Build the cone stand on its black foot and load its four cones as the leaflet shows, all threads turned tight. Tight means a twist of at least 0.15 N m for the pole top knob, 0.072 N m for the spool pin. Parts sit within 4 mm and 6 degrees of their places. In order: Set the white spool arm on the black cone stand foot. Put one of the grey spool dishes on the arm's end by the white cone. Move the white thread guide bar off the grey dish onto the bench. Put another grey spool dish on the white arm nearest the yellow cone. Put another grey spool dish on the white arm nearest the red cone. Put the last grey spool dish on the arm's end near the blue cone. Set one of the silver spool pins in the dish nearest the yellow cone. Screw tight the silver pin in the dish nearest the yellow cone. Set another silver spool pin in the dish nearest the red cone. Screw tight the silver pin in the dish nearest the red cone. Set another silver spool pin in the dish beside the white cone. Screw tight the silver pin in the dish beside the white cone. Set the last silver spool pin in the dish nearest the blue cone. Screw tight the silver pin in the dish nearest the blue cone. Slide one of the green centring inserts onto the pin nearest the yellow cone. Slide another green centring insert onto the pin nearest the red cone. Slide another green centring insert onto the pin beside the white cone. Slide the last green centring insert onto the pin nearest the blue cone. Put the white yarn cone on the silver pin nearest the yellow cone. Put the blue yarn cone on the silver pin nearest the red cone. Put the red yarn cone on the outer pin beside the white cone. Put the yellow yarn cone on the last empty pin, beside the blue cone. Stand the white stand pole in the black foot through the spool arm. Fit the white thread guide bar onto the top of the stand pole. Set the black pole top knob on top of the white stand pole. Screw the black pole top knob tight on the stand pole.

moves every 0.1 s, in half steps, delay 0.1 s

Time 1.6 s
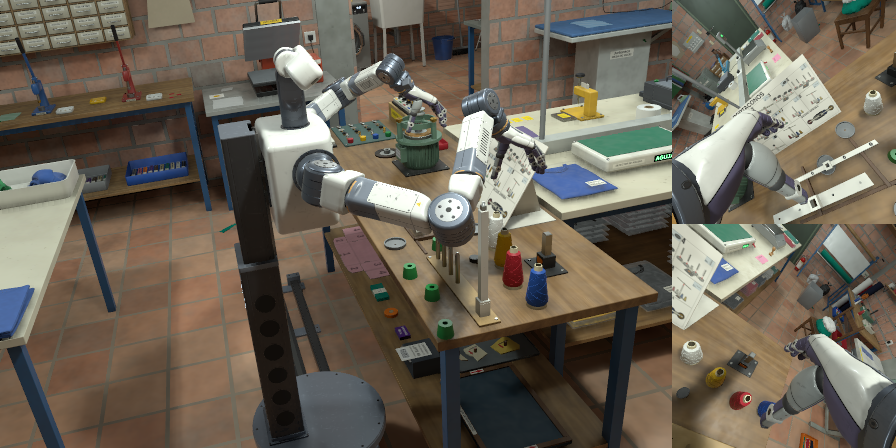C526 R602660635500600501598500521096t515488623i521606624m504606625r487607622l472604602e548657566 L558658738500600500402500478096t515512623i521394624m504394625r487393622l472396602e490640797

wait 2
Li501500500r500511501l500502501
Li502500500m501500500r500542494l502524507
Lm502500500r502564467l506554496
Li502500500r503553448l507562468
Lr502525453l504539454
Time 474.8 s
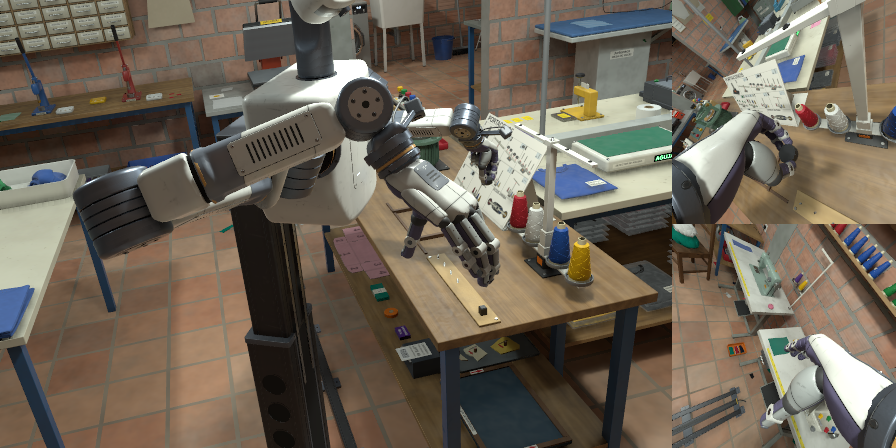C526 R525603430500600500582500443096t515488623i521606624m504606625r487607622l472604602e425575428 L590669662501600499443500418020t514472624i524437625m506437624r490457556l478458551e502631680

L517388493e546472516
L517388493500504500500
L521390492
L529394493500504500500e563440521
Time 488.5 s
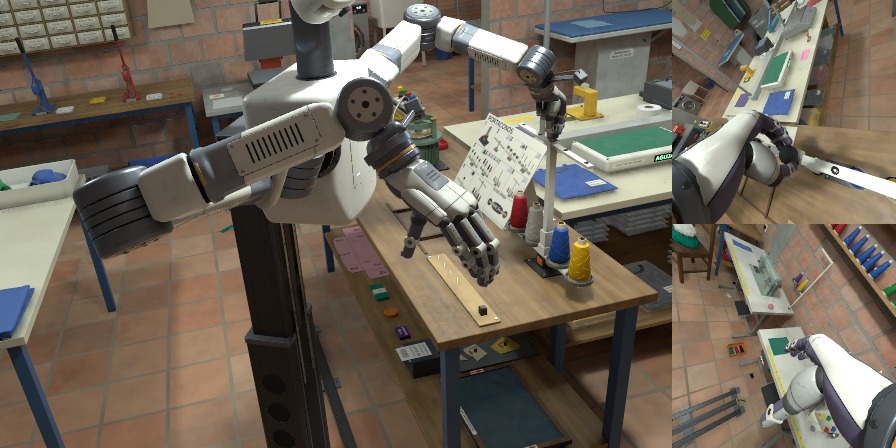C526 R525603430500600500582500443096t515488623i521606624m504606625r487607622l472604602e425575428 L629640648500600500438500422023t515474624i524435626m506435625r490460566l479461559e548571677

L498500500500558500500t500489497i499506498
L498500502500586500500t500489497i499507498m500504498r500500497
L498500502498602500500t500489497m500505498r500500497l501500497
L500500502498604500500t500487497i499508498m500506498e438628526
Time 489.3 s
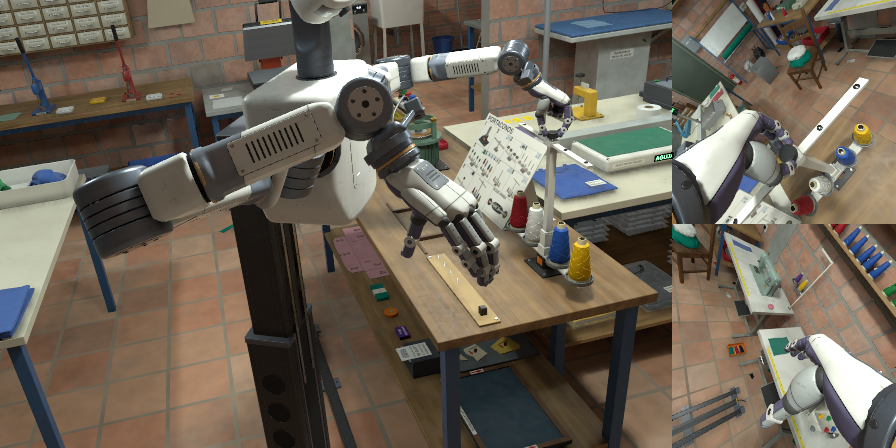C526 R525603430500600500582500443096t515488623i521606624m504606625r487607622l472604602e425575428 L629640648500600500404500529020t515472624i524437626m506436625r490460559l479461553e531602686

L500502500500598500500
L500502500500596500500
L498500502500592500500r499499499l500499499e557368477
L500500502500566498500
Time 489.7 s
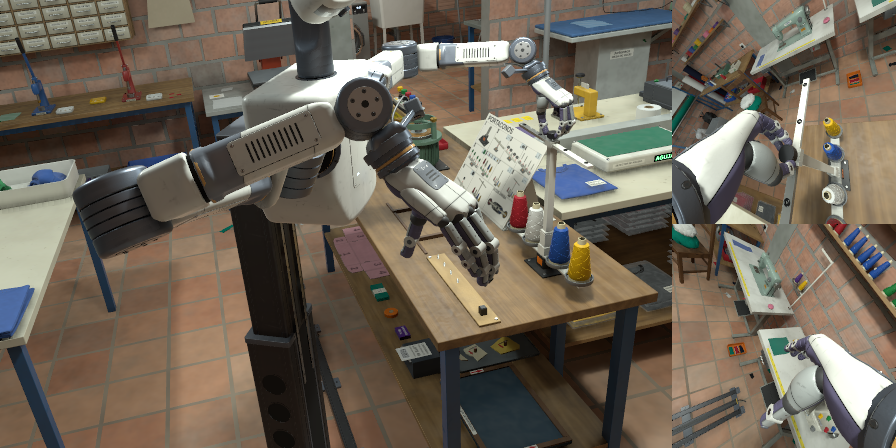C526 R525603431500600500582500443096t515488623i521606624m504606625r487607622l472604602e425575428 L629640649500600500440500580020t514472624i523437625m506436625r490459558l479460552e538585684

L501500496500534500500
L502500498500510500500m500507498r500499499l500499499
L498500500
hold
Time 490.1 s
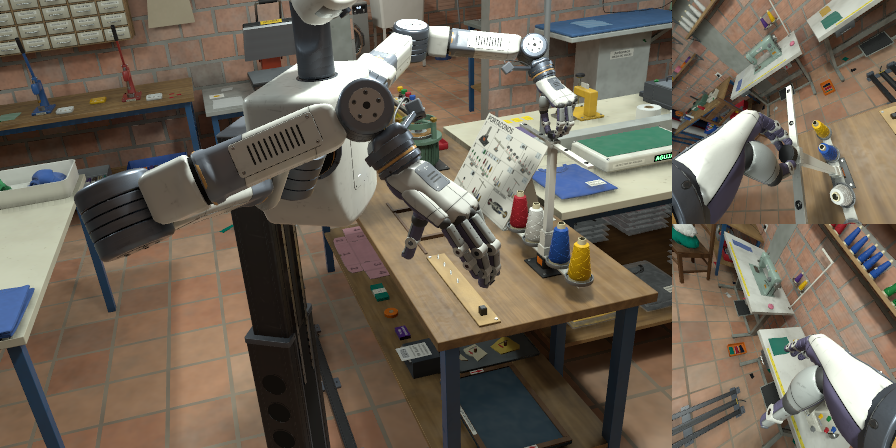C526 R525603430500600500582500443096t515488623i521606624m504606625r487607622l472604602e425576428 L629640648500600500453500588020t514472624i523437625m506436625r490458556l478458551e542579682

Lr500498499
hold
Lt501485496i499509498
L500500500500498500500t500493499i500504499m500503499r500501500
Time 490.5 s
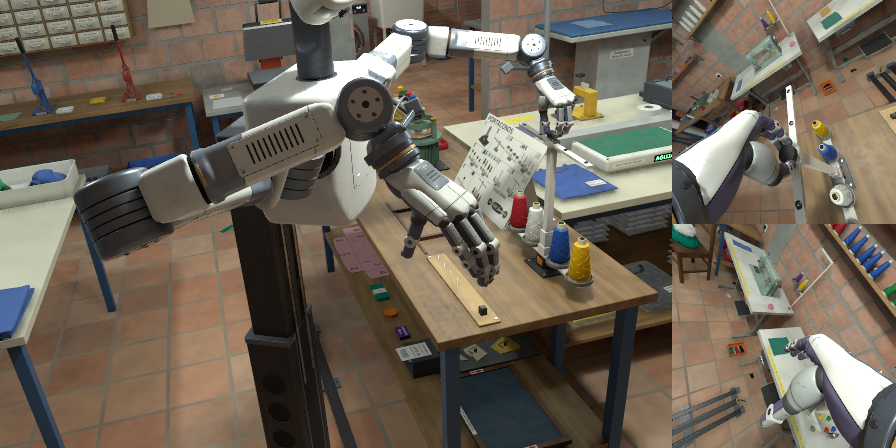C526 R525603430500600500582500443096t515488623i521606624m504606625r487607622l472604602e425576428 L629640648500600500453500588020t514472624i523437625m506436625r490457556l478458551e542580682

L500500500500494500500t500501500i500499500m500499500
L500500502500486500500t500502500i500497500m500497500
L500500500500478500500t500504500i499495500m500495500
L500502500500458500500t501505500i500493500m500494500r500501503l500500502
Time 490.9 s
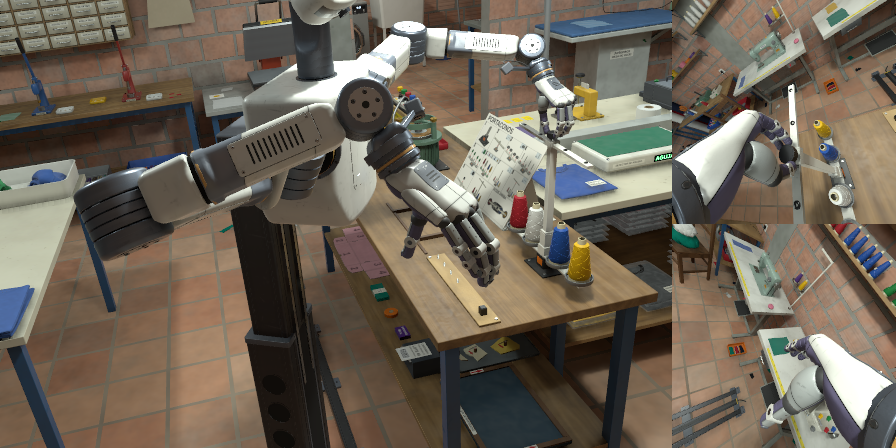C526 R525603430500600500582500443096t515488623i521606624m504606625r487607622l472604602e425576428 L629640648500600500446500584025t514475624i523434626m506434625r490458556l478458551e540582684

L500502498500438500500t501504500r500501504l500501503e457600520
L500502498500422500500t501501500r500502508l501502506
L498498502502412500500r500501506l500501504
L500498502502404500500
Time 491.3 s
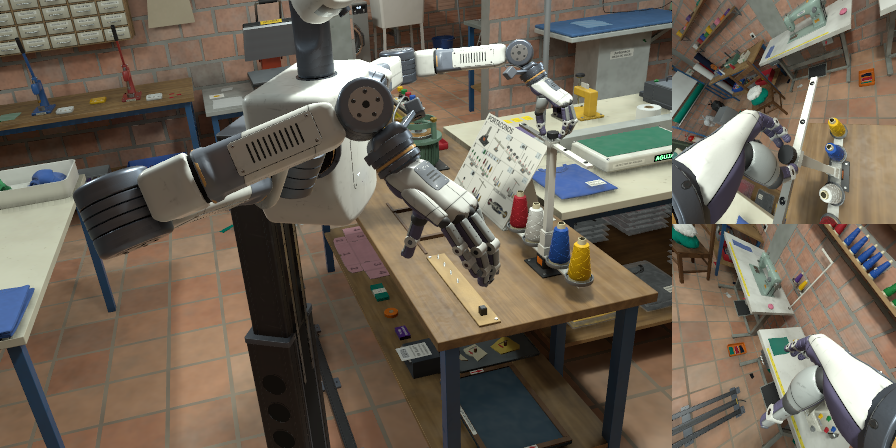C526 R525603431500600500582500443096t515488623i521606624m504606625r487607622l472604602e425575428 L629640648500600500414500550033t515478624i524429626m506429625r490460563l479460556e532600686

L502498500500400500500i500501500r500500502l500500502
L502500500500400500500r500500502
L502500500500398500500
L502500502500396502500l500500501
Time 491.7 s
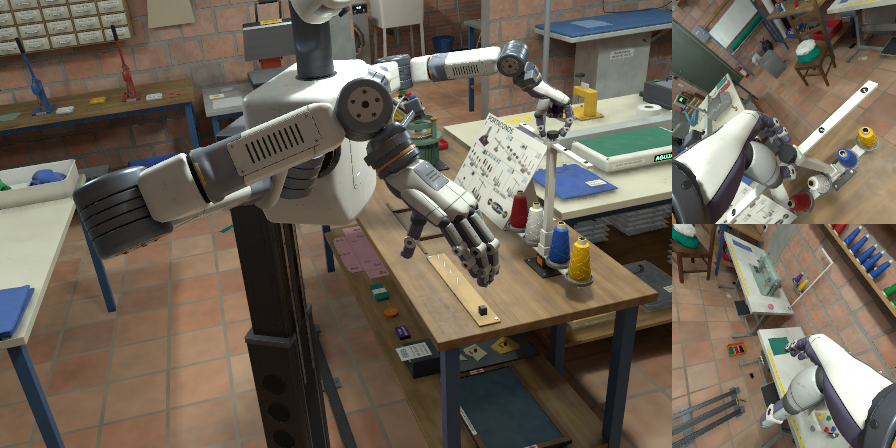C526 R525603430500600500582500443096t515488623i521606624m504606625r487607622l472604602e425575428 L629640648500600500401500485033t515477624i524429626m506429625r490460565l478460558e533598686

L502500502500394500500l500500501e570364471
L502500502500390500500
L501502496500394500500
L501498496500426500500l501501501
